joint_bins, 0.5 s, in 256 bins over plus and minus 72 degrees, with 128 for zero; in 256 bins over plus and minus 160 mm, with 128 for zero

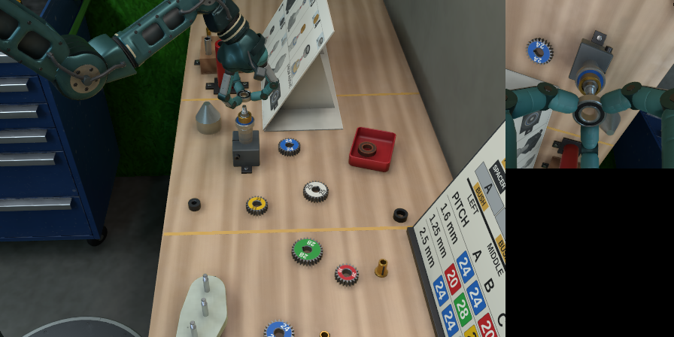R joints -9 28 80 -27 -78 -138, 584 33 159, 0 0 -100, -82 57 0, 24, tips 0 -21 134, 18 10 134, -18 10 134. Torso joints 841. Base. Camera 182 -833 858, 32 66 -68, 89 -46 -3

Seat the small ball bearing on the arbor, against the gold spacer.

128 127 118 127 139 133 17 128 128 128 128 128 128 128 128 128 128 128 128 128
